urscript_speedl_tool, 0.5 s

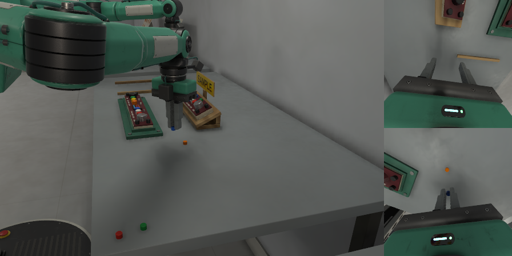R -46 304 789, 0 100 -1, 84 -1 -54, 11. L -80 234 1370, 0 100 1, -98 0 -21, 60. Base. Camera 1179, 0 37 93, 100 0 0

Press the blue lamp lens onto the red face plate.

speedl(in_tool([0.123, -0.208, -0.003, 0.00, 0.00, 0.68]), a=5) # right
rq_move(255) # right
speedl(in_tool([-0.001, 0.000, 0.001, 0.00, 0.00, 0.00]), a=5) # left
rq_move(117) # left
set_base([0.000, 0.000, 0.000])
